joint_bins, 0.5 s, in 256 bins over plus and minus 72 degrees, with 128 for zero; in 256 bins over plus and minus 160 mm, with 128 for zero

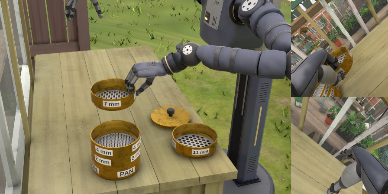R joints 90 29 -65 95 -121 97 -124, 604 -108 311, 0 0 -100, 100 0 0, 96, tips 15 -12 123, 21 106 124, 4 106 125, -13 107 122, -28 104 102. L joints 45 79 -56 128 35 -36 51, 518 254 156, 38 -15 -91, -86 31 -41, 1, tips 16 -36 124, 21 -54 126, 4 -51 124, -13 -50 122, -28 -59 110. Torso joints 664. Base. Camera 815 1302 708, -27 -84 -47, -95 31 0

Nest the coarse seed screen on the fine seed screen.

128 128 128 128 128 128 128 255 128 128 128 128 128 128 128 128 128 128 128 128 128 128 128 129 134 134 118 130 115 140 0 128 128 128 128 128 128 128 128 128 128 128 128 128 128 128 128 128 128 128
